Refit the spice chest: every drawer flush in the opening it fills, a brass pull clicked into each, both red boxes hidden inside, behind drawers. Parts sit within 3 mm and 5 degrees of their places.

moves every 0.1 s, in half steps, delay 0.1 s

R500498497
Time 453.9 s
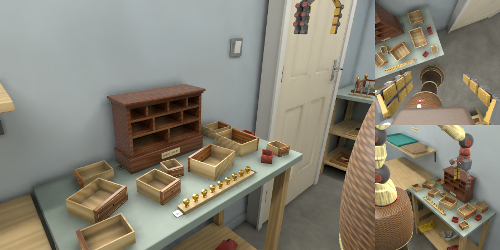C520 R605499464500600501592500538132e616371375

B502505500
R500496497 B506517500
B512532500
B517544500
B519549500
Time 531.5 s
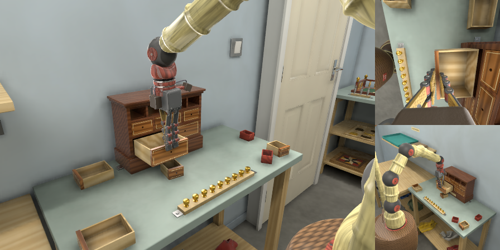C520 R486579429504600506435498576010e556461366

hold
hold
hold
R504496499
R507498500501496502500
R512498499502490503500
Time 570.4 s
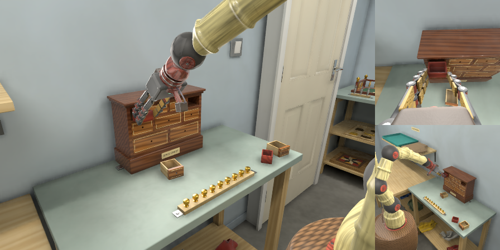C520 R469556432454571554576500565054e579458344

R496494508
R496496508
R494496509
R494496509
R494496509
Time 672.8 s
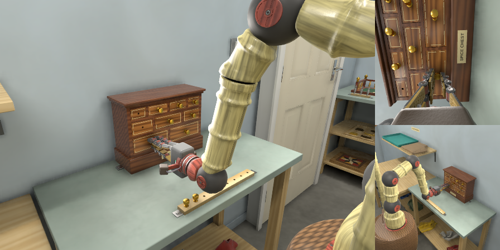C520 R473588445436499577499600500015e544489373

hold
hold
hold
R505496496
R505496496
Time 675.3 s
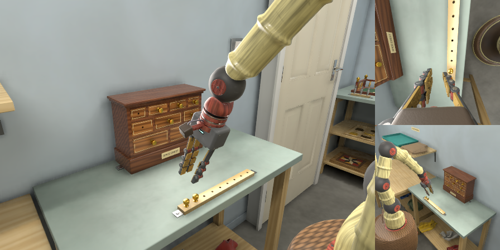C520 R504589400475595518562530427030e583450343

R518528477466506458500
R510528487477504472500
R505522494
R503508498499500498500
hold
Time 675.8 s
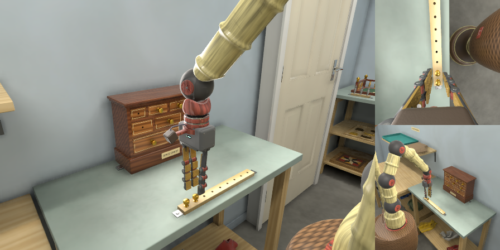C520 R506596396500600500564500423030e569453353

hold
hold
hold
hold
R502512499
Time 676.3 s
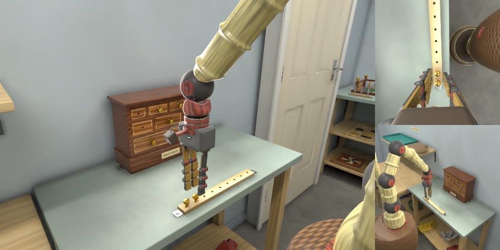C520 R506596396500600500564500423030e568453353

R500524500
R502530499
R500520500501500502478
R502512499
R503506498
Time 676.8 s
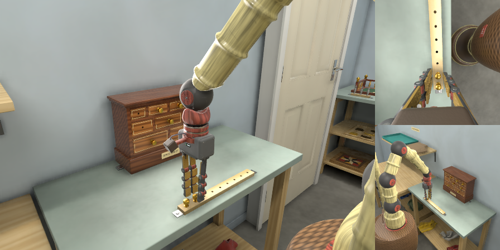C520 R506602396500600500563500423030e565455355

R503502498500500500500
hold
hold
hold
R502484499
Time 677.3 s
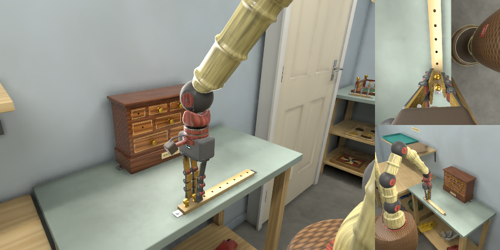C520 R506603396500600500563500423016e564455356

R500470500502500503500
R498454504512496516500
R494448509523494530500
R486444515529494538500
R480448523532494539500
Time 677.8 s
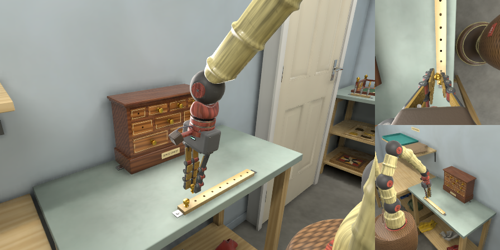C520 R505594398486599510564517425016e573452349

R470454533532494539500
R466458538530494537500
R469466536527496530500
R476474528521498522500
R480480523517498520500
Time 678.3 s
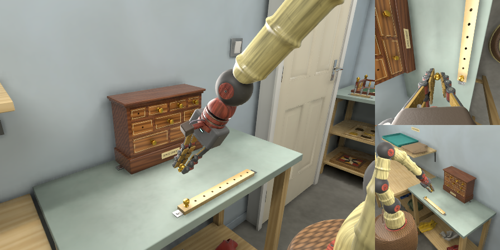C520 R497584405457585532557552437016e586451340

R482480523516498518500
R482480523515498516500
R481482522516498515500
R483486520515500514500
R484486522515500514500
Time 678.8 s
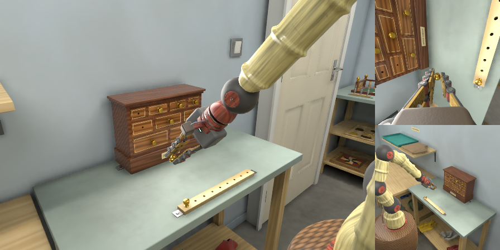C520 R491580411445573541550568446016e588454339

R481486522514500515500
R483486520515498516500
R480486520515498516500
R479486518514498515500
R481488522515500514500
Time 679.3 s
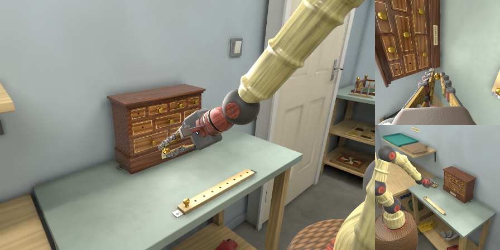C520 R486578417436559549540580455016e585456341

R482488523516500515500
R474486532523504520500
R461480544530508527500
R457480552537514532500
R458482551541518532500
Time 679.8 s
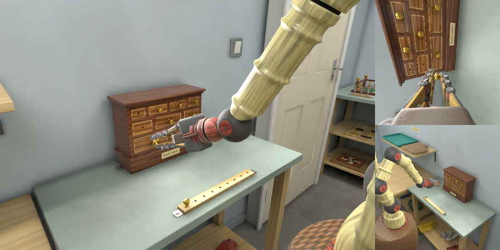C520 R478575425430537561524593471016e577461347

R466486545543522530500
R472488539543522528500
R480492527530514520500
R486494518516506511500
R493494510
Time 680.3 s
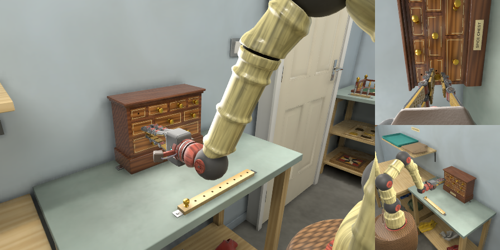C520 R470573435436501577500600499016e555477358

R499496506
R500498503
Re561542462
R500496500
hold
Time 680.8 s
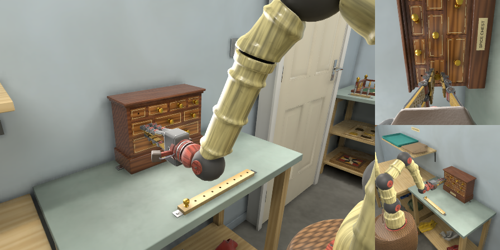C520 R469573437436500577500600500016e553479360

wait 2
R503496500
R502496506
R502496509500500503500
R500496510
R499496508
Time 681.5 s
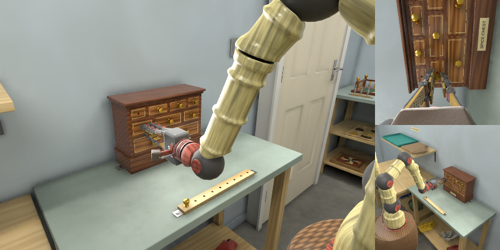C520 R469572438436499577499600500016e553479360

R496496508
R496496508
R494498509
R494496509
hold
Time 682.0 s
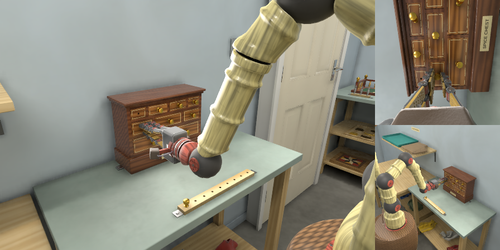C520 R467573440436499577499600500016e552479362

R504496499
hold
hold
hold
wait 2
R503496498500502500514
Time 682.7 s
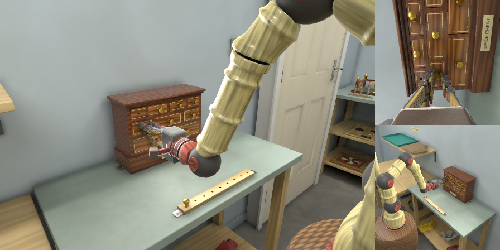C520 R467572440435499576499600500016e552479362

hold
R505496496
hold
hold
hold
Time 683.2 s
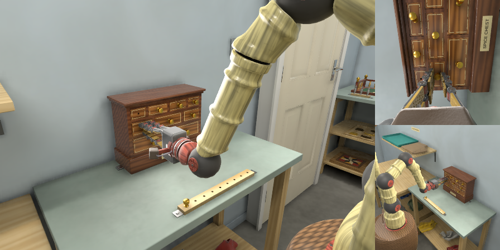C520 R467572440436499577499600500019e552479361

hold
hold
R505496496
R508496494
R517498482
R526498471497498500500
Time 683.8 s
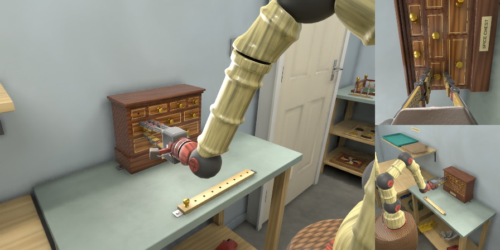C520 R468572439436499577499600500030e553479361

R533500460480492490500
R534500455464484479500
R539502446454478472500
R543510438452476466500
R546514431452482463500
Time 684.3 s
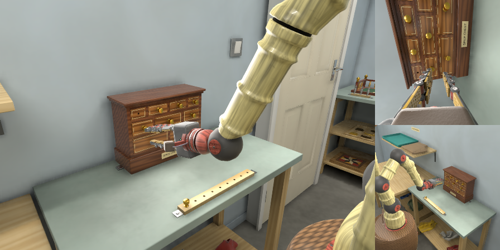C520 R476574428430526566514596477030e567468353

R548518427454488462500
R548520424456494461500
R547520430458498461500
R536514448470500470500
R522508469481500482500
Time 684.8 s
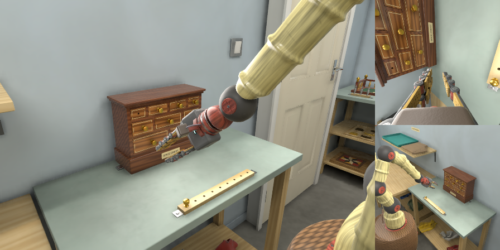C520 R487579411441568543545572447030e586456340

R510504480488500491500
R508502484491500492500
R510500483491500492500
R511502484491500492500
R511500484491500492500
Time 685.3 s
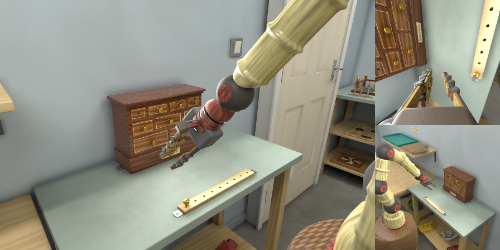C520 R490581406448577536551562441030e587452340

R511498484493500490500
R511500484493500490500
R512510479490500490500
R513512478489500486500
R517510480488502484500
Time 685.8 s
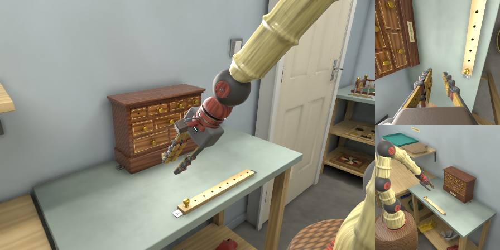C520 R492583402454584530556553436030e585449341

R517508482488502484500
R516510478488502484500
R516512475487502482500
R520520467480502473500
R524528465471504462500
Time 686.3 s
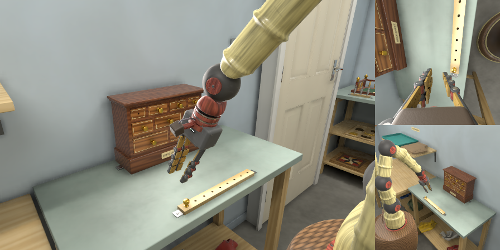C520 R496586397468593521561537430030e582448342

R522536469468508454500
R516538478469508456500
R510532487481506472500
R506520495492502489500
R506508495
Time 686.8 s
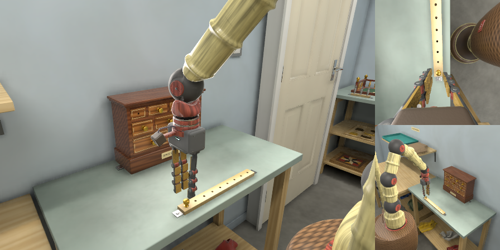C520 R499596391500600501563500423030e566452352

hold
hold
hold
hold
hold
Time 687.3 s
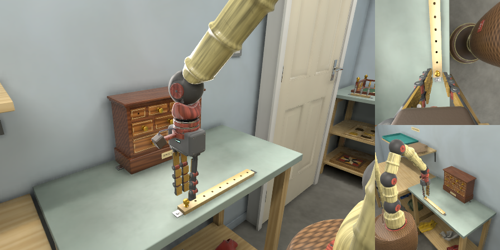C520 R500596391500600500564500423030e564453353

R502510499
R499522498
R499528498
R500522500500500500478
R503512498
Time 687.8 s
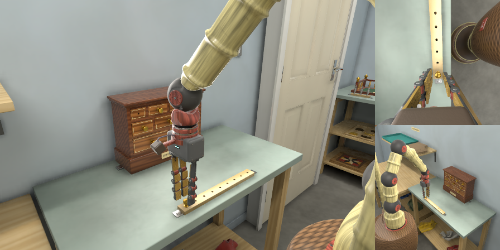C520 R499601391500600500564500423030e561454354

R503506498
hold
hold
hold
hold
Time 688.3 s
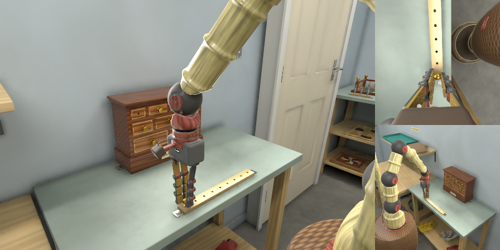C520 R499603391500600500564500423016e560455355

R503484500
R501470502502500503500
R498450507513496520500
R491438512523492538500
R487430520531490544500
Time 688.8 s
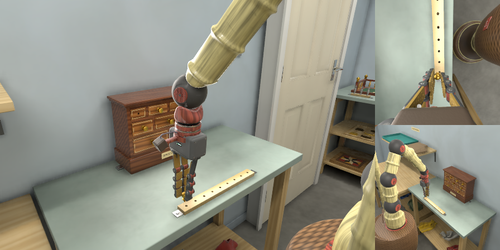C520 R498597392492600505565509424015e565453352

R478430531532492546500
R468434544534494545500
R462436553535494544500
R459438558537494542500
R457438562537496542500
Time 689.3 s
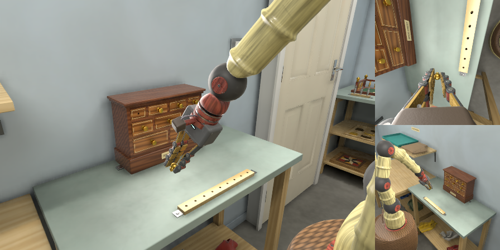C520 R491580401454584530557554438015e585448340

R456440568538498541500
R455442571541500542500
R453448570543504540500
R451454569544508539500
R455462566545516536500
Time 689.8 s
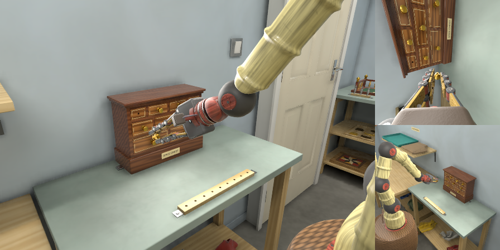C520 R479566418430548553532587462015e583451342

R458468561546522535500
R462476556550526533500
R468482547549526528500
R480492533532518519500
R489496518
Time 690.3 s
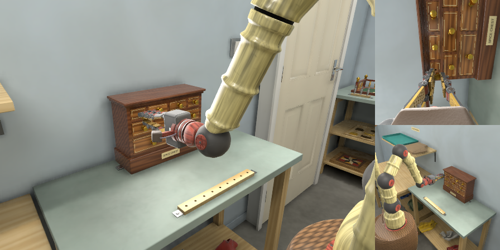C520 R469560432435503576502600497015e559463355

R496496508
R498496504
hold
R498500501
hold
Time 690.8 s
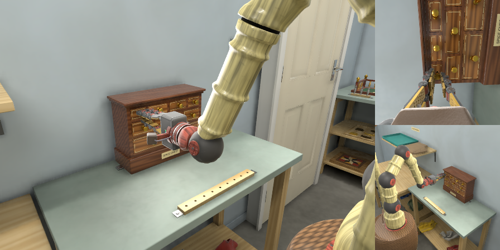C520 R467560435436500577500600500015e554466358

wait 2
R501496502501500502500
R499496506502500503500
R496496508504500505500
R494496509
R494496509
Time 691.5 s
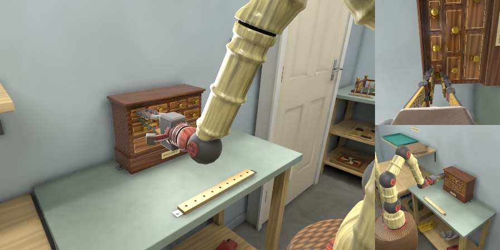C520 R466560436436498577498600501015e552467359

R496496508
R496496508
R496494508
R496496508
R498496504
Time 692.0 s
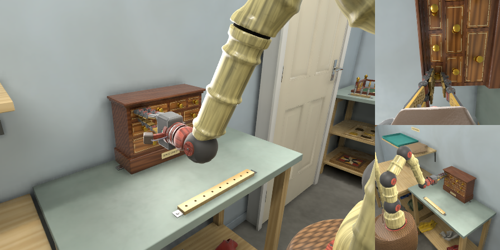C520 R464560438436498577498600501015e551468360

R498496504
hold
hold
R500496503500500500514
hold
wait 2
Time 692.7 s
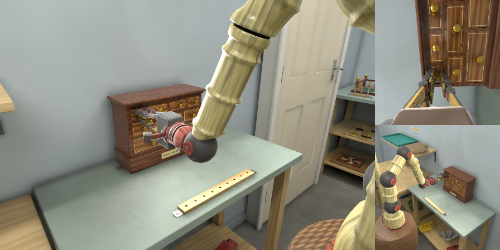C520 R464560438436498577498600501015e551468361

R501496502
hold
hold
hold
R505496496
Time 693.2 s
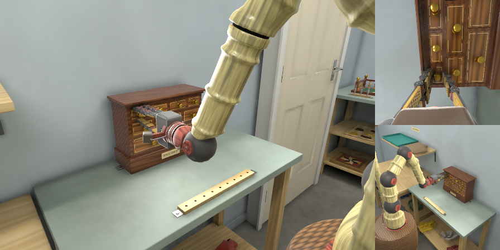C520 R464560439436498577498600501030e551468361

R507496492
R516496481
R527496470500500500540
R541486454
R550476443
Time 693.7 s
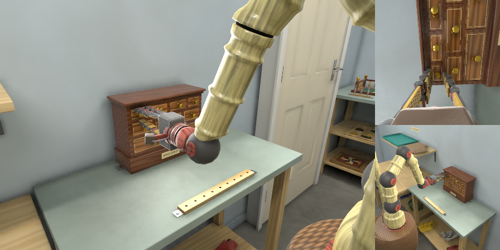C520 R467560435436498577498600501030e553467359

R554462435
R555454436
R544452449
R532460463
R517474482
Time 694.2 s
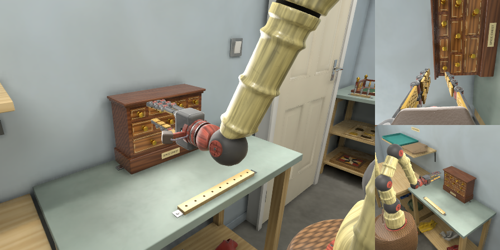C520 R479551421436498577498600501046e567459348

hold
hold
hold
hold
hold
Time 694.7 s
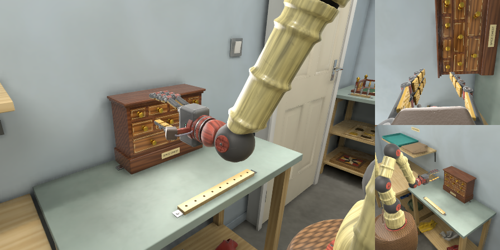C520 R481549419436498577498600501070e571458345

R503496498
hold
hold
R502496499
hold
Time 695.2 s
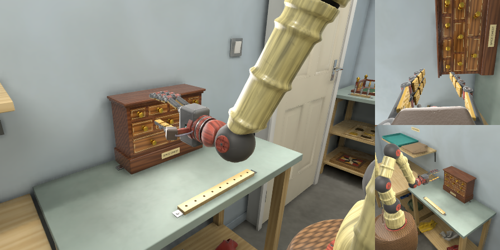C520 R481548419436498577498600501070e571458345

hold
R503496498
hold
hold
hold
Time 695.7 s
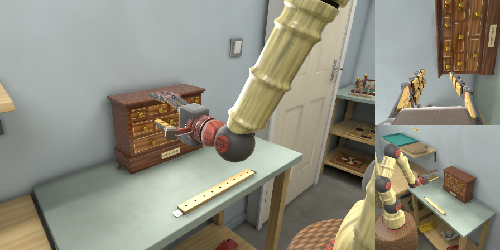C520 R481548419436498577498600501070e571458345

done
